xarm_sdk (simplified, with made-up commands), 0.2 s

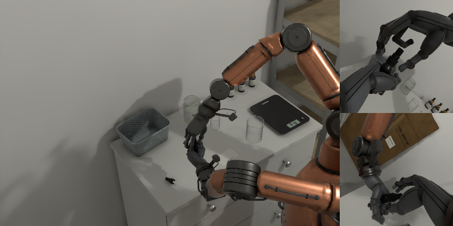R 525 -99 1063, 13 0 -99, 54 84 7, 38, tips 12 14 105, 20 64 106, 5 64 105, -8 34 55. L 512 -153 1019, -17 -99 -1, -99 17 0, 0, tips 20 -54 89, 17 -34 56, 3 -31 54, -8 -29 48. Camera 318 1041 2218, 19 -73 -66, -98 -21 -5
right.set_servo_cartesian([525.0, -99.2, 1063.2, 176.0, 6.3, 146.9])
right.set_gripper_position(396)
right.move_thumb(12.3, 14.2, 104.7)
right.move_index(20.1, 64.3, 105.5)
right.move_middle(4.8, 64.4, 104.9)
right.move_ring(-8.3, 33.6, 55.1)
left.set_servo_cartesian([512.0, -153.1, 1018.7, -172.4, -89.7, -107.3])
left.set_gripper_position(0)
left.move_thumb(20.1, -53.8, 89.3)
left.move_index(17.3, -33.8, 55.9)
left.move_middle(2.7, -30.8, 53.9)
left.move_ring(-8.0, -28.6, 47.7)

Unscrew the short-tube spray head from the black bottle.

right.set_servo_cartesian([524.4, -100.3, 1062.2, 174.6, 14.4, 150.7])
right.set_gripper_position(394)
right.move_thumb(12.4, 15.0, 103.9)
right.move_index(20.0, 64.2, 105.5)
right.move_middle(4.8, 64.3, 105.0)
right.move_ring(-8.2, 33.6, 55.3)
left.set_servo_cartesian([512.2, -153.3, 1018.6, -175.7, -89.7, -104.0])
left.move_thumb(23.1, -69.6, 74.7)
left.move_index(16.8, -35.5, 48.7)
left.move_middle(2.1, -34.4, 48.3)
left.move_ring(-8.2, -32.2, 43.6)
